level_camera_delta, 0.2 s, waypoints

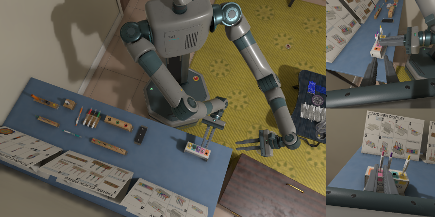R 181 1458 289, -37 23 -90, -93 0 38, 13. L 350 1375 269, -82 58 2, 3 0 100, 20. Base. Camera 1552, -4 94 33, 100 4 0

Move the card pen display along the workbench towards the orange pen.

R502470512502496500500 L500500500500501500500 B500500500
